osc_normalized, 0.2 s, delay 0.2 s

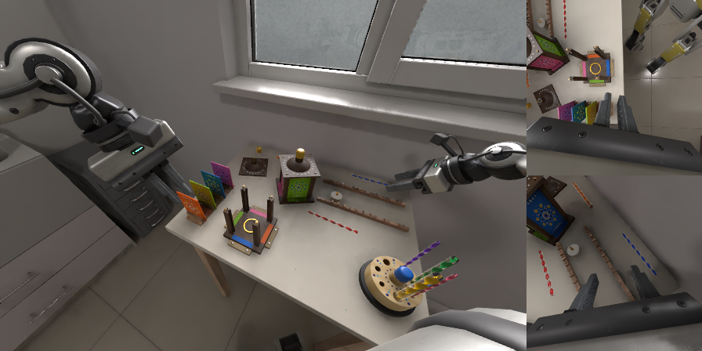R 385 -509 91, 57 27 -78, 45 -89 3, 58. L 373 77 224, -9 -31 -95, -55 81 -21, 12. Base. Camera 120 -21 472, 71 -18 -68, -25 -97 0

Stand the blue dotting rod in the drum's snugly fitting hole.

[0.148, -0.043, -0.090, 0.076, -0.063, 0.178, -0.06, 0.012, 0.310, 0.020, 0.136, -0.163, -0.094, 0.77, 0.000, 0.000, 0.000]
